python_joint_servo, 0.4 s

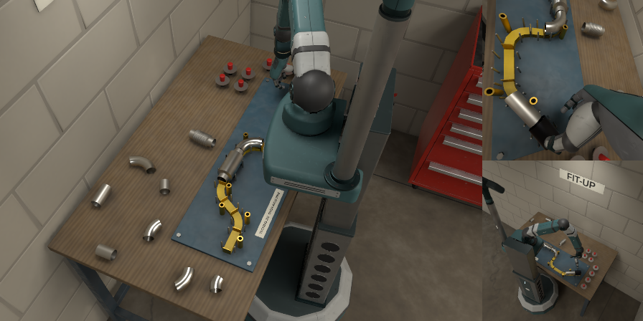R joints 71 56 104 20 -104, 176 -442 969, -50 -33 -80, 66 44 -60, 36, tips 16 12 125, 15 81 125, 6 43 74. Torso joints 880. Base. Camera 14 849 2162, 16 -58 -80, -96 -27 0
arm.servo_j([1.233, 0.975, 1.809, 0.356, -1.821])
arm.gripper.move(0.036)
arm.move_thumb(0.016, 0.012, 0.125)
arm.move_index(0.015, 0.081, 0.125)
arm.move_middle(0.006, 0.043, 0.074)
torso.move(0.880)
base.move(0.000, 0.000, 0.000)

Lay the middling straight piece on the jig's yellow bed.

arm.servo_j([0.985, 0.901, 2.040, 0.195, -1.950])
arm.gripper.move(0.035)
arm.move_middle(0.006, 0.044, 0.074)
base.move(0.000, 0.000, 0.001)
